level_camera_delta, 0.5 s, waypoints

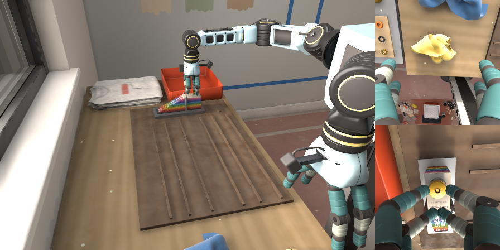R 12 523 1102, 0 100 -1, 17 -1 -98, 20, tips 19 -18 131, 19 18 131, -19 7 127, -19 -7 127. L 215 362 313, 0 100 0, -25 0 97, 112, tips 19 66 131, 19 -66 131, -19 -66 131, -19 66 131. Base. Camera 1434, -1 54 84, 100 1 0

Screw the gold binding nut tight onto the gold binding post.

R510500518500644500486t500509497i500486495m500498499r500502499 L500500499500500500500 B500500500
